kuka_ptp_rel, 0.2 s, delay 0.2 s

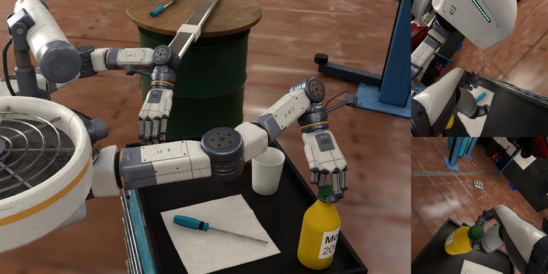R joints 97 34 -86 46 49 -116 109, 530 -406 1124, 2 -7 -100, -34 -94 6, 37, tips 17 18 125, 23 70 126, 5 69 125, -10 43 56, -22 42 51. L joints 84 34 -75 95 -52 89 95, 345 27 1085, 0 -20 -98, 82 56 -11, 53, tips 15 -13 124, 21 -81 126, 4 -80 125, -13 -80 121, -27 -82 109. Torso joints 635. Camera -227 -941 1829, 51 67 -54, 80 -59 3

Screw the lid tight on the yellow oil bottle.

R: GRIP(50.4)
R: SET_thumb({thumb_x -0.5, thumb_y 2.9, thumb_z 0.1})
R: SET_index({index_x 0.6, index_y -1.1, index_z 0.0})
R: SET_ring({ring_x 0.1, ring_y -1.2, ring_z 4.0})
